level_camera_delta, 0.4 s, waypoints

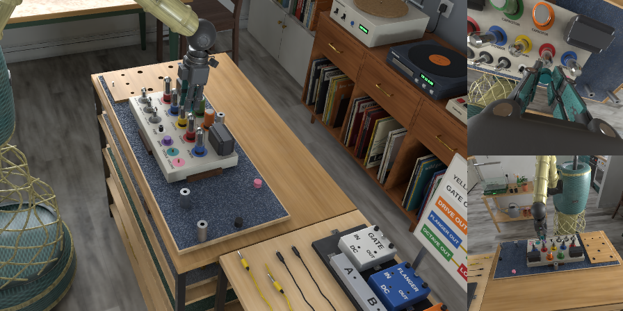R -61 884 1217, -11 99 -5, 44 0 -90, 21. Base. Camera 1096, 6 67 74, 100 -8 0

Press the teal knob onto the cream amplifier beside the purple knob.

R460541436499500500489 B500500500
